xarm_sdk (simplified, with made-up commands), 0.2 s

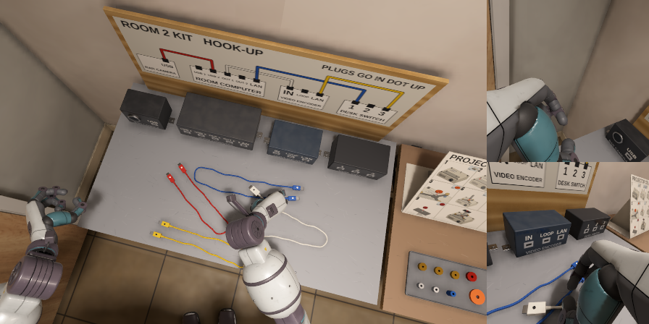R 572 -319 58, 30 8 -95, 30 -96 1, 4, tips 25 41 132, 27 75 134, 9 55 92. L 601 237 279, 60 -40 -69, -55 -83 0, 14, tips 24 -34 134, 26 -82 136, 9 -55 93. Base. Camera 395 -221 1160, 28 -3 -96, -10 -100 0
right.set_servo_cartesian([572.3, -319.4, 57.9, 179.4, -17.9, 17.4])
right.set_gripper_position(25)
right.move_thumb(24.7, 41.0, 132.3)
right.move_index(26.8, 75.2, 134.4)
right.move_middle(8.6, 54.6, 92.4)
left.set_servo_cartesian([600.8, 237.0, 279.1, 179.7, -46.2, -33.1])
left.set_gripper_position(100)
left.move_thumb(24.2, -33.7, 133.6)
left.move_index(26.1, -81.8, 135.5)
left.move_middle(8.7, -54.5, 93.1)
base.move(0.0, 0.0, 0.0)

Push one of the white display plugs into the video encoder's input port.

right.set_servo_cartesian([568.4, -324.9, 56.5, 179.7, -14.1, 25.3])
right.set_gripper_position(46)
right.move_thumb(24.5, 38.9, 133.2)
right.move_index(26.5, 77.9, 135.3)
right.move_middle(8.6, 54.1, 93.4)
left.set_servo_cartesian([600.8, 237.1, 279.3, 179.7, -46.2, -33.1])
left.set_gripper_position(96)
left.move_thumb(24.1, -33.2, 132.7)
left.move_index(26.1, -81.9, 135.5)
left.move_middle(8.6, -54.7, 93.0)
base.move(0.1, -0.1, 0.0)
